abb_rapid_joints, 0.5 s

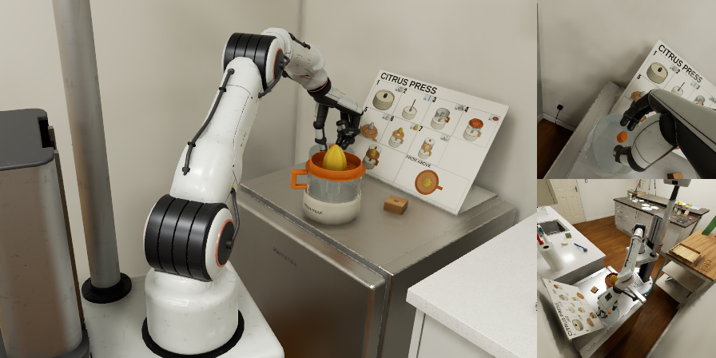R joints -50 49 60 -46 53 44, 638 577 91, 0 0 -100, 98 17 0, 44, tips 22 34 176, 33 98 178, 9 99 178, -14 57 93, -30 56 84. Torso joints 505. Base. Camera -122 -727 706, 35 83 -44, 92 -38 2
MoveAbsJ [-49.7,49.0,59.8,-46.5,53.1,43.6], vmax, fine, tool0;
g_MoveTo 43.8;
Set_thumb [21.7,33.9,176.4];
Set_index [33.3,98.5,178.0];
Set_middle [9.2,99.4,177.6];
Set_ring [-13.7,57.0,93.3];
Set_little [-30.1,55.8,84.3];
Set_torso [505.0];
Set_base [0.0,0.0,0.0];

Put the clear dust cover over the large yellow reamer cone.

g_MoveTo 32.0;
Set_thumb [21.5,40.1,176.8];
Set_index [33.3,91.6,178.0];
Set_middle [9.2,92.5,178.0];
Set_ring [-13.9,56.9,94.2];
Set_little [-30.1,55.2,83.9];
Set_base [-0.1,-0.3,0.0];
